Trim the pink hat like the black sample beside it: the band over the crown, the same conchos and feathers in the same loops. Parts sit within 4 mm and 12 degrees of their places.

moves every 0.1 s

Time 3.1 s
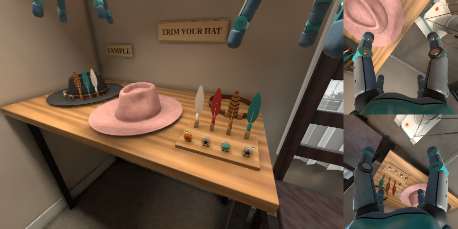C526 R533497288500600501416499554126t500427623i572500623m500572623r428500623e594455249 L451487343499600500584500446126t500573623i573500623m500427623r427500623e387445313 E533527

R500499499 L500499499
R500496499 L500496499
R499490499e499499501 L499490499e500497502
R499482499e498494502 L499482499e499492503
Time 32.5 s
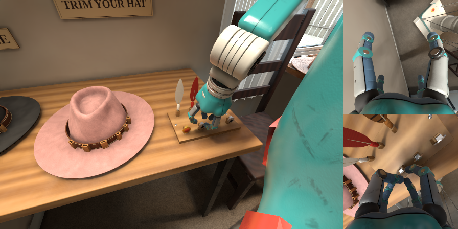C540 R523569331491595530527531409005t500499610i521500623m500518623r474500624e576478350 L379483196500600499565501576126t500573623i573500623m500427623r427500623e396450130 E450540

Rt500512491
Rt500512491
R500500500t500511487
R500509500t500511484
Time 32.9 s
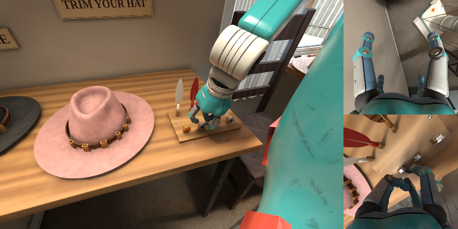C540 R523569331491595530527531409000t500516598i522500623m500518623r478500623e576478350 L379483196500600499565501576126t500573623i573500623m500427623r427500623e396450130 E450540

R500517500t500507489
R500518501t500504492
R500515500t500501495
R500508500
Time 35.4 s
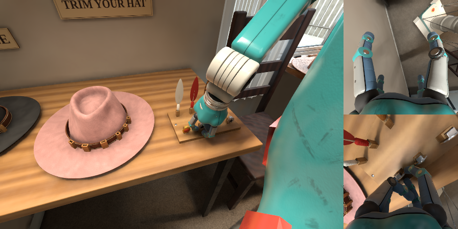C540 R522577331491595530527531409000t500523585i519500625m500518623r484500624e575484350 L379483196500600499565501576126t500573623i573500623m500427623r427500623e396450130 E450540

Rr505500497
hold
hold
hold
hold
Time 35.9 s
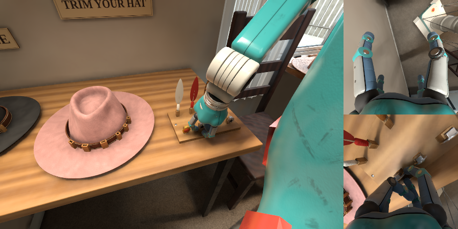C540 R522578331491595530527531409000t500523585i517500624m500518623r483500624e575484350 L379483196500600499565501576126t500573623i573500623m500427623r427500623e396450130 E450540

R501494499
R501489499
R500485500
R500482500
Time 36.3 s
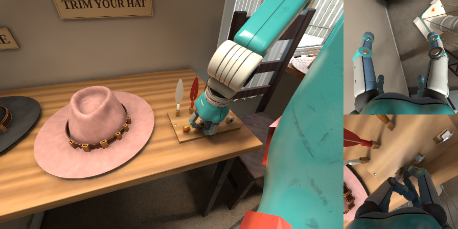C540 R522574331491595530527531409000t500523585i517500624m500518623r482500624e575482350 L379483196500600499565501576126t500573623i573500623m500427623r427500623e396450130 E450540

R500481500
R498482499
R488488495500503500500
R476496491500506500500
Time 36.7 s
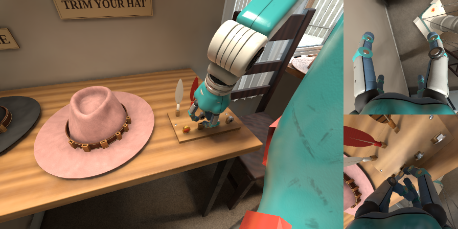C540 R520567330492595530525531408000t500523585i517500624m500518623r482500624e575479351 L379483196500600499565501576126t500573623i573500623m500427623r427500623e396450130 E450540

R462499487500509500500e458523505
R452499483500511500500e446526503
R445499481501512500500
R443499480501513500500
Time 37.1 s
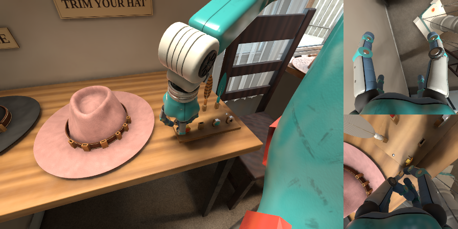C540 R501567323497595531511531406000t500523585i517500624m500518623r482500624e553489351 L379482196500600499565501576126t500573623i573500623m500427623r427500623e396450130 E450540

R442498479500514501500
R442498479500514501500
R442499479500514500500
R442499479500514500500
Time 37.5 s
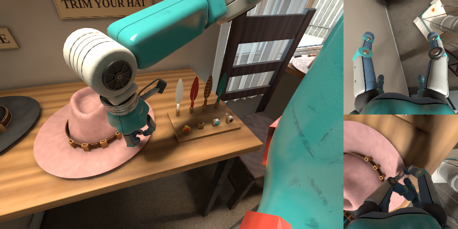C540 R478567315502595531493531405000t500523585i517500624m500518623r482500624e527499343 L379482196500600499565501576126t500573623i573500623m500427623r427500623e396450130 E450540

R443498480500513501500
R442498481500513501500
R442498484501514501500
R442499490501514501500
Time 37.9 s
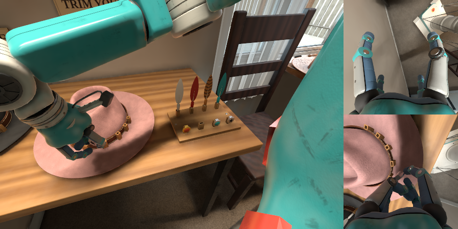C540 R449567306509595530470531410000t500523585i517500624m500518623r482500624e505501328 L379482196500600499565501576126t500573623i573500623m500427623r427500623e396450130 E450540

R448501500500512501500
R455502508500510501500
R467506513500508501500
R480509514500506501500
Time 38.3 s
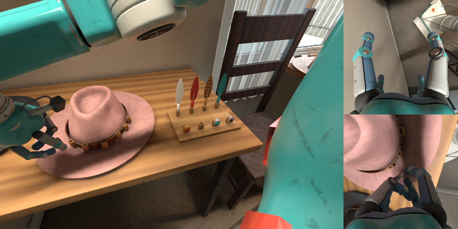C540 R431568307514595527457531415000t500523585i517500624m500518623r482500624e490499311 L379482196500600499565501576126t500573623i573500623m500427623r427500623e396450130 E450540

R490508512501504500500
hold
R499500502
hold
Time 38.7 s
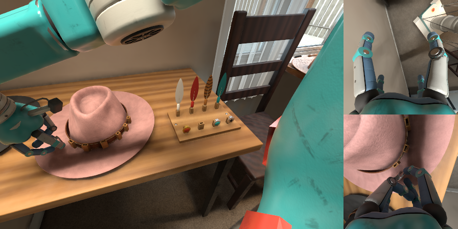C540 R427571310515595527453531417000t500523585i517500624m500518623r482500624e487499306 L379482196500600499565501576126t500573623i573500623m500427623r427500623e396450130 E450540

R501499500500500501500
hold
hold
hold
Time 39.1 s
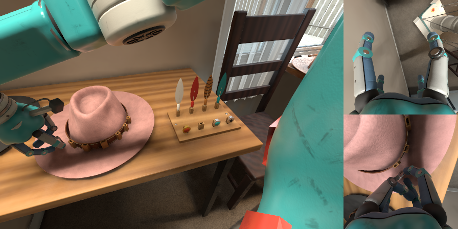C540 R427571311514595527453531417000t500523585i517500624m500518623r482500624e488499306 L379482196500600499565501576126t500573623i573500623m500427623r427500623e396450130 E450540

R503501505
R505503510499500499500
R505504509
R504503505
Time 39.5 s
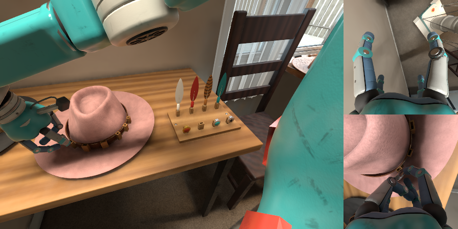C540 R428573314515595526453530417000t500523585i517500624m500518623r482500624e489499307 L379482196500600499565501576126t500573623i573500623m500427623r427500623e396450130 E450540

R503502502
R501502500
R501504500
R501505499
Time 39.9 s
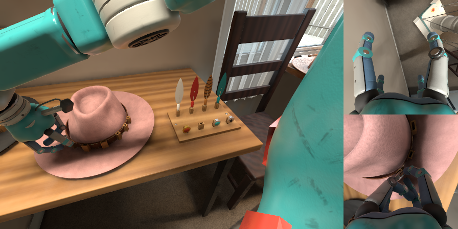C540 R429575314515595526453530417000t500523585i517500624m500518623r482500624e489500307 L379482196500600499565501576126t500573623i573500623m500427623r427500623e396450130 E450540

R501505500
R500506500
R501507499
R502506499
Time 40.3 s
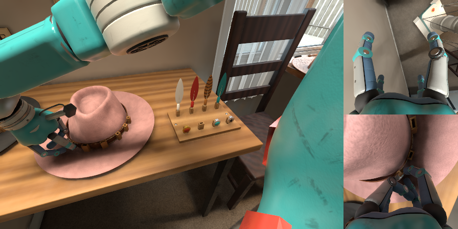C540 R429578314515595526453530417000t500523585i517500624m500518623r482500624e488501305 L379482196500600499565501576126t500573623i573500623m500427623r427500623e396450130 E450540

R501503499
R501500498
hold
hold
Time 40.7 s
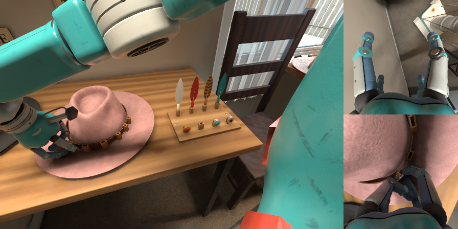C540 R429579314515595526453530417000t500523585i517500624m500518623r482500624e489502304 L379482196500600499565501576126t500573623i573500623m500427623r427500623e396450130 E450540

hold
Ri504500500r496500500
Ri507500500r493500500
Rr494500499
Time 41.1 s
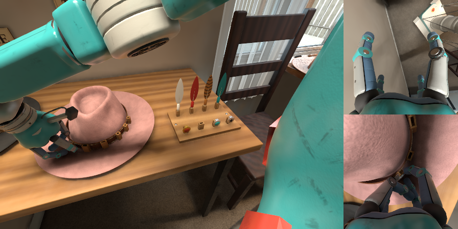C540 R429579314515595526453530417000t500523585i519500624m500518623r480500624e489502304 L379482196500600499565501576126t500573623i573500623m500427623r427500623e396450130 E450540

Rr495500500
Ri501500500r499500500
Ri499500500r502500500
hold
hold
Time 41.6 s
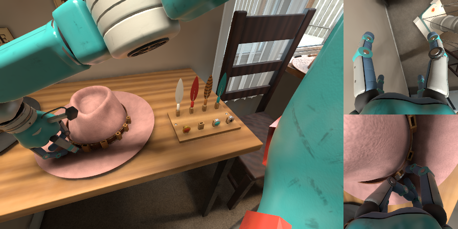C540 R429579314515595526453530417000t500523585i522500624m500518623r478500624e489502304 L379482196500600499565501576126t500573623i573500623m500427623r427500623e396450130 E450540

hold
hold
hold
R501494499
R501488499
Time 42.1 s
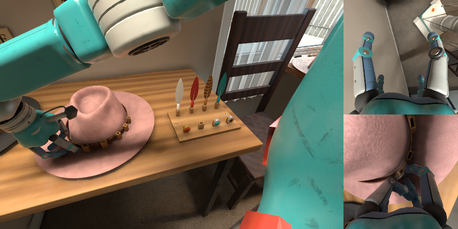C540 R429578314515595526453530417000t500523585i522500624m500518623r478500623e489502305 L379482196500600499565501576126t500573623i573500623m500427623r427500623e396450130 E450540

R501483500
R501479499
R502479492500498500500
R507482484500496500500e505494515
